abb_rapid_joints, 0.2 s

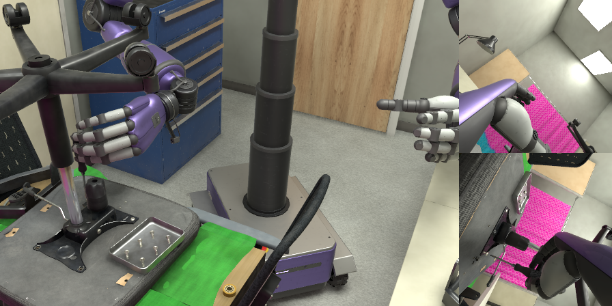R joints -22 30 -17 110 -68 -81 23, 441 -723 913, -6 -98 -18, 99 -9 11, 27, tips 27 55 218, 37 106 219, 8 109 219, -21 105 212, -48 107 191. L joints 33 27 -58 71 -1 40 126, 754 12 1080, -18 -98 10, -96 15 -24, 168, tips 26 18 216, 37 -182 218, 7 -183 219, -22 -184 213, -49 -181 180. Torso joints 688. Camera 1647 -705 1605, -81 26 -52, 29 96 2
T_ROB_R: MoveAbsJ [-22.3,30.5,-17.5,109.6,-68.1,-81.4,23.4], vmax, fine, tool0;
T_ROB_R: g_MoveTo 26.5;
T_ROB_R: Set_thumb [27.2,54.9,217.6];
T_ROB_R: Set_index [37.2,105.9,219.2];
T_ROB_R: Set_middle [7.6,109.3,218.9];
T_ROB_R: Set_ring [-21.2,104.6,211.8];
T_ROB_R: Set_little [-48.3,106.6,190.9];
T_ROB_L: MoveAbsJ [33.2,27.5,-57.9,71.0,-1.0,40.4,125.8], vmax, fine, tool0;
T_ROB_L: g_MoveTo 168.0;
T_ROB_L: Set_thumb [26.3,18.5,216.2];
T_ROB_L: Set_index [36.8,-182.3,218.3];
T_ROB_L: Set_middle [7.0,-182.9,219.3];
T_ROB_L: Set_ring [-21.9,-184.0,212.7];
T_ROB_L: Set_little [-49.1,-180.7,180.0];
Set_torso [687.8];

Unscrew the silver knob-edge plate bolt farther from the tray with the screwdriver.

T_ROB_R: MoveAbsJ [-16.9,25.8,-16.7,106.4,-67.7,-87.3,20.2], vmax, fine, tool0;
T_ROB_R: g_MoveTo 11.6;
T_ROB_R: Set_thumb [29.8,82.7,209.3];
T_ROB_R: Set_index [36.0,87.0,212.4];
T_ROB_R: Set_middle [7.9,103.9,217.1];
T_ROB_R: Set_ring [-21.3,103.6,211.8];
T_ROB_R: Set_little [-48.5,107.3,190.9];
T_ROB_L: MoveAbsJ [33.2,27.3,-58.0,70.7,-1.0,40.7,125.8], vmax, fine, tool0;
